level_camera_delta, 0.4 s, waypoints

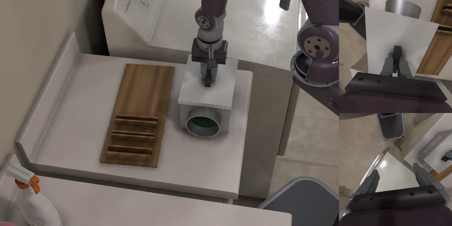R 319 849 1120, 0 100 0, -79 0 -61, 94. L 67 1023 994, 0 100 0, -98 0 19, 17. Base. Camera 1174, -4 77 64, 100 5 0

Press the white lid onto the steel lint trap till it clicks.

R500500500500500500500 L500500500500499499523 B500500500
